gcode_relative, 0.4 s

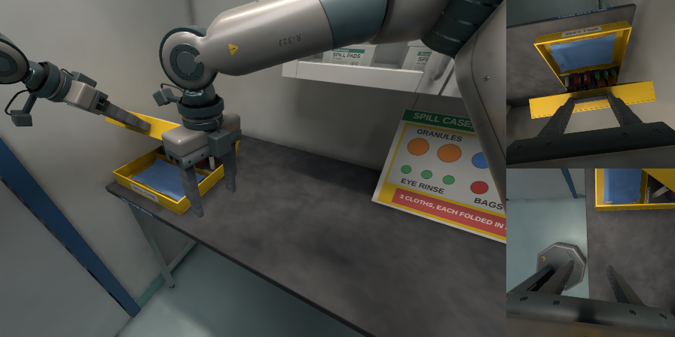R 454 66 178, 0 0 -100, 75 -66 0, 80. L 682 307 248, 60 -36 -71, 52 85 1, 80. Base. Head -2 36. Camera 143 -2 478, 81 -3 -59, -4 -100 0

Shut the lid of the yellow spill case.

T2 G91 G1 X-16.9 Y10.2 Z-32.0 A0.7 B1.3 C0.3 S74.8
